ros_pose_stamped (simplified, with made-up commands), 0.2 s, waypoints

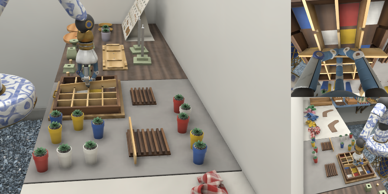R 414 216 63, 0 -3 -100, 83 -56 2, 1, tips 0 -8 145, 6 1 144, -11 6 146. Base. Camera 474 -1111 639, 12 89 -44, 99 -13 2
pose: {position: {x: 0.4138, y: 0.2158, z: 0.0627}, orientation: {x: 0.882, y: 0.471, z: -0.007, w: 0.016}}
gripper: {position: 0.0014}
thumb: {thumb_x: 0.0000, thumb_y: -0.0080, thumb_z: 0.1453}
index: {index_x: 0.0058, index_y: 0.0009, index_z: 0.1441}
middle: {middle_x: -0.0106, middle_y: 0.0061, middle_z: 0.1456}
base: {forward: 0.0000, left: 0.0000, turn_left: 0.000}

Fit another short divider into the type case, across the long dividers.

pose: {position: {x: 0.4146, y: 0.2155, z: 0.0598}, orientation: {x: 0.876, y: 0.481, z: -0.011, w: 0.016}}
gripper: {position: 0.0027}
thumb: {thumb_x: 0.0000, thumb_y: -0.0084, thumb_z: 0.1450}
index: {index_x: 0.0069, index_y: 0.0014, index_z: 0.1441}
middle: {middle_x: -0.0117, middle_y: 0.0067, middle_z: 0.1456}
base: {forward: 0.0001, left: 0.0000, turn_left: 0.000}
